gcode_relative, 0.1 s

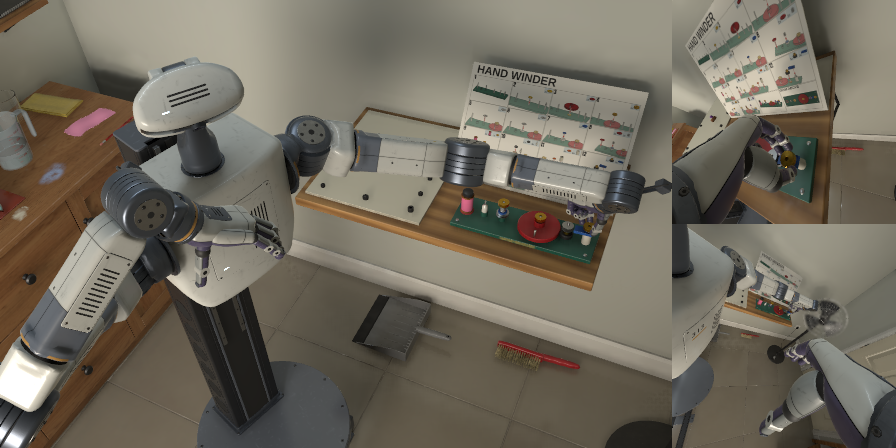R 300 -118 458, -1 0 -100, 18 98 0, 96, tips 15 -12 123, 21 106 124, 4 106 125, -13 107 122, -28 104 102. L 506 667 70, 1 0 -100, 82 -57 0, 22, tips 15 -28 124, 24 -64 126, 6 -65 125, -10 -40 66, -21 -39 60. Base. Camera 935 -439 1186, -55 46 -70, 70 71 -9

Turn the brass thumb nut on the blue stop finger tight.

T2 G91 G1 X1.1 Y0.5 Z-0.2 A0.1 B-0.4 C-6.4 S19.1
T2 M100 (thumb) -0.1 -1.0 0.0
T2 M100 (index) 0.1 -3.0 0.1
T2 M100 (middle) 0.0 1.2 0.0
